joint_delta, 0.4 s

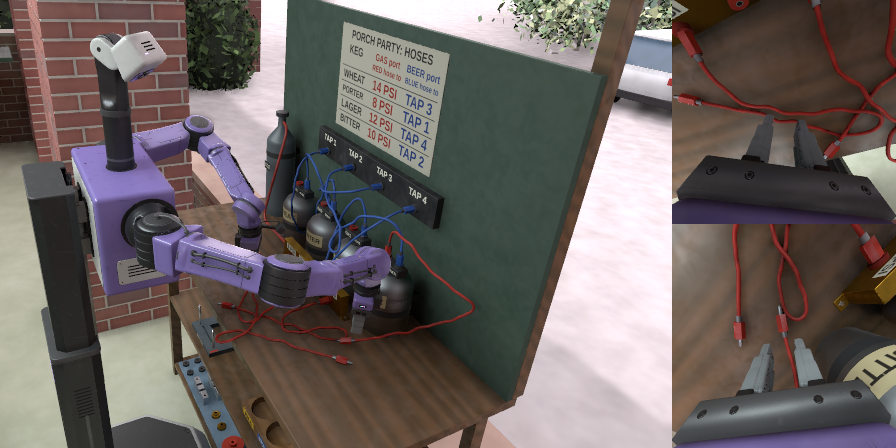R joints 91 58 72 86 76 81 -141, 548 -324 81, 1 15 -99, 60 79 12, 31. L joints 97 26 66 114 57 83 34, 407 45 81, 9 2 -100, -52 -85 -7, 31. Torso joints 758. Base. Camera -166 -1292 984, 48 75 -45, 86 -50 8

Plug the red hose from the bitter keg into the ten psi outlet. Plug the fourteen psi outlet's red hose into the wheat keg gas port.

R498491497494495495498500 L480288500394656627288500 B500500500
